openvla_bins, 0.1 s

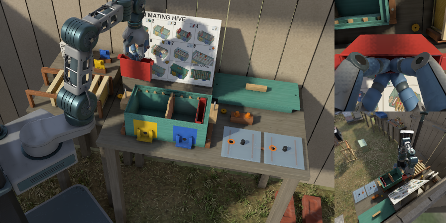R -131 -238 1609, -1 69 72, -49 -64 60, 2, tips 0 -11 156, 11 0 156, 0 10 157, -11 0 156. Base. Camera 1223, 2 -71 -70

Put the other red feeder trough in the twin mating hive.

129 131 123 125 138 138 0 128 128 128 128 128 128 128 128 128 128 128 128 128 128 128
